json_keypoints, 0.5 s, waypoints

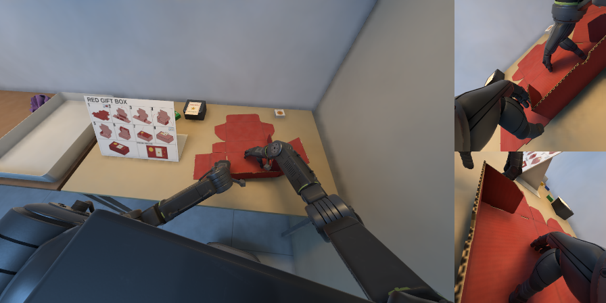R 566 10 794, 2 0 -100, 39 92 0, 81, tips 12 -10 103, 18 89 104, 3 90 105, -10 90 102, -23 87 86. L 436 118 845, 8 1 -100, -97 -23 -8, 39, tips 12 -13 104, 17 -65 105, 3 -66 105, -10 -66 102, -23 -67 92. Base. Head 16 54. Camera 116 19 1474, 56 16 -81, 28 -96 0
{"right": {"points": [563.3, 10.3, 913.5, 546.0, -36.4, 793.3, 585.1, 56.3, 793.7], "thumb": [12.2, -10.2, 103.2], "index": [17.6, 89.0, 103.9], "middle": [3.4, 90.1, 104.6], "ring": [-10.3, 90.1, 101.8], "little": [-23.4, 86.8, 86.4]}, "left": {"points": [425.5, 116.3, 964.1, 406.9, 111.1, 842.1, 464.2, 124.9, 847.1], "thumb": [12.4, -13.4, 104.3], "index": [17.4, -64.7, 105.2], "middle": [3.2, -65.6, 105.1], "ring": [-10.5, -65.6, 102.3], "little": [-23.1, -67.4, 91.9]}, "base": [0.0, 0.0, 0.000], "head": [0.283, 0.946]}

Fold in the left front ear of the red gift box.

{"right": {"points": [564.6, 14.0, 898.3, 543.0, -38.7, 781.3, 582.1, 53.8, 775.6], "index": [17.6, 89.1, 103.8], "middle": [2.7, 88.4, 107.5], "ring": [-10.2, 90.0, 102.6], "little": [-24.0, 87.8, 85.8]}, "left": {"points": [436.6, 93.8, 960.4, 423.0, 89.8, 838.9, 469.5, 101.0, 842.8], "thumb": [12.4, -19.4, 104.3], "index": [17.6, -58.3, 105.2], "middle": [3.3, -58.4, 105.1], "ring": [-10.4, -58.4, 102.3], "little": [-23.1, -61.5, 91.9]}}
